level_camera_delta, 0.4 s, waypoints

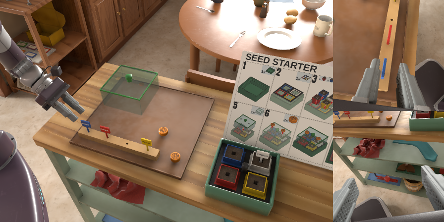R -23 584 66, -1 50 86, 100 4 -1, 94. L -318 652 653, 67 69 -27, -37 0 -93, 27. Base. Camera 1609, -3 71 71, 100 4 0

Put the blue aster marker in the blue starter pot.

R500500501500500500500 L518540496501501499500 B500500500
